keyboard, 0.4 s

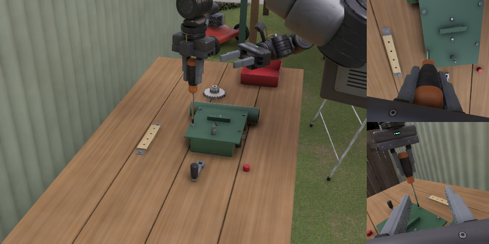R 140 530 1321, -84 0 -55, -55 0 84, 54. L 21 515 1164, -2 100 -2, 82 1 -57, 29. Base. Camera 721, -1 49 87, 100 1 0

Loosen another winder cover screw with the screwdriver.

L> f7 w1 e19 x28
